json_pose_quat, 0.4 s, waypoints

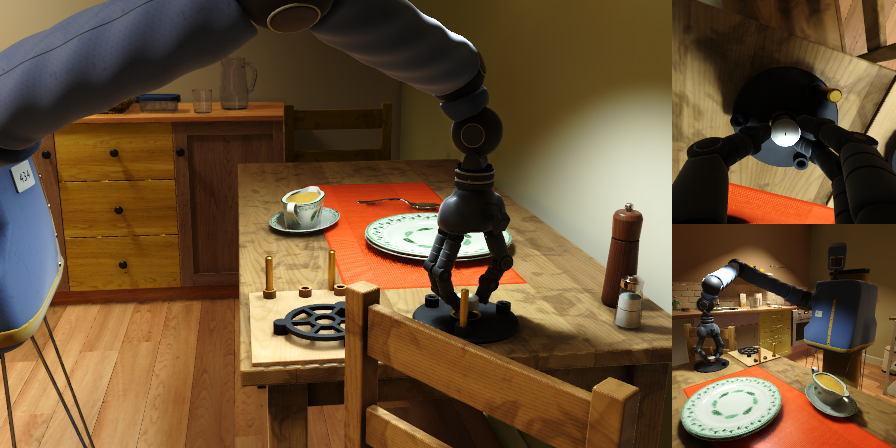R 850 -225 799, 0 0 -100, -98 -18 0, 30, tips 0 -27 177, 15 26 178, -15 25 178. Base. Camera 430 -1298 1254, 18 94 -29, 98 -18 1
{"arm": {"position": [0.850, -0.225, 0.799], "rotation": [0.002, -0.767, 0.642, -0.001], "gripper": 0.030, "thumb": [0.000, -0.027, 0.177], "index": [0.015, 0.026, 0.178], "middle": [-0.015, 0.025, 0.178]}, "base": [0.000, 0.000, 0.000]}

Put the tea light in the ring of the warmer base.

{"arm": {"position": [0.849, -0.225, 0.790], "rotation": [0.001, -0.767, 0.642, -0.004], "gripper": 0.015, "thumb": [0.000, -0.021, 0.175], "index": [0.015, 0.021, 0.177], "middle": [-0.015, 0.019, 0.177]}}
